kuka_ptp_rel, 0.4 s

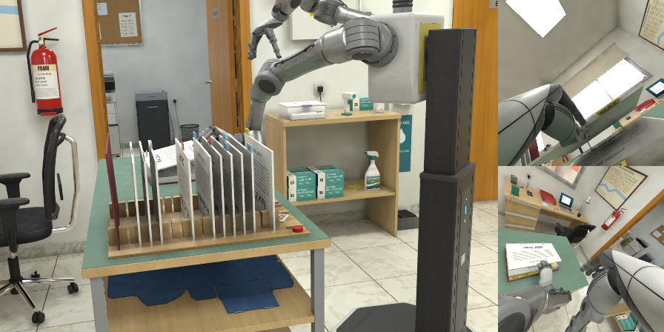R joints 102 32 -61 96 -111 99 -98, 557 75 1283, 0 0 -100, 100 0 0, 104, tips 9 -10 133, 25 112 135, 7 113 135, -11 113 131. L joints 78 7 -126 44 -151 101 -46, 776 233 946, 54 71 -46, -28 -36 -89, 0, tips 16 -38 135, 18 -58 135, 7 -49 68, -11 -47 60. Torso joints 828. Base. Camera -584 1764 1333, 57 -79 -23, -81 -58 -3

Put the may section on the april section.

R: PTP_REL {A1 -0.01, A2 0.01, A3 0.00, A4 -0.04, A5 0.00, A6 -0.02, A7 -0.05}
L: PTP_REL {A1 0.41, A2 2.07, A3 2.85, A4 1.68, A5 2.62, A6 -4.50, A7 -0.47}
L: GRIP(3.5)
L: SET_thumb({thumb_x -0.6, thumb_y 4.6, thumb_z -0.4})
L: SET_index({index_x 0.0, index_y -2.3, index_z 0.0})
